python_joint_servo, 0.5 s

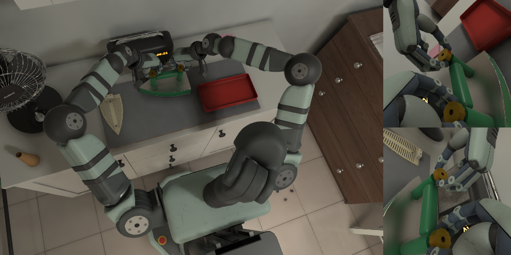R joints 135 22 40 96 18 -24 -58, 546 -63 148, 0 -2 -100, 57 82 -2, 20, tips 13 23 104, 20 57 105, 5 56 105, -8 34 51. L joints 130 22 44 88 16 -35 -72, 548 49 148, 0 0 -100, -34 94 0, 20, tips 11 -23 104, 20 -55 105, 5 -55 105, -9 -34 51. Torso joints 631. Base. Camera 42 139 1016, 28 -18 -94, -30 -95 10
right.servo_j([2.363, 0.382, 0.706, 1.667, 0.314, -0.418, -1.013])
right.gripper.move(0.020)
right.move_thumb(0.013, 0.023, 0.104)
right.move_index(0.020, 0.057, 0.105)
right.move_middle(0.005, 0.056, 0.105)
right.move_ring(-0.008, 0.034, 0.051)
left.servo_j([2.270, 0.382, 0.770, 1.537, 0.286, -0.605, -1.249])
left.gripper.move(0.020)
left.move_thumb(0.011, -0.023, 0.104)
left.move_index(0.020, -0.055, 0.105)
left.move_middle(0.005, -0.055, 0.105)
left.move_ring(-0.009, -0.034, 0.051)
torso.move(0.631)
base.move(0.000, 0.000, 0.000)

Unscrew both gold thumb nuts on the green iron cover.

right.servo_j([2.125, 0.176, 0.599, 1.065, -0.079, -1.339, -1.728])
right.gripper.move(0.005)
right.move_thumb(0.013, 0.037, 0.101)
right.move_index(0.019, 0.051, 0.104)
right.move_middle(0.005, 0.049, 0.103)
right.move_ring(-0.008, 0.035, 0.048)
left.servo_j([2.389, 0.213, 0.880, 1.772, 0.813, -0.051, -0.155])
left.gripper.move(0.005)
left.move_thumb(0.015, -0.036, 0.101)
left.move_index(0.019, -0.049, 0.103)
left.move_middle(0.005, -0.049, 0.103)
left.move_ring(-0.009, -0.036, 0.047)
